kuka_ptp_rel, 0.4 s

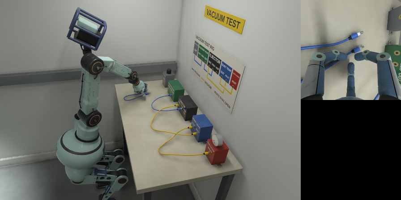R joints -32 -11 126 -13 19 67, 399 234 31, 46 31 -83, 83 -49 27, 20, tips 0 -18 133, 16 9 133, -15 9 133. Torso joints 58. Base. Camera 75 -1175 911, 22 81 -55, 97 -25 2

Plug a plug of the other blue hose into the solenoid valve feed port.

PTP_REL {A1 -0.68, A2 4.22, A3 -2.52, A4 -7.95, A5 -1.35, A6 10.41}
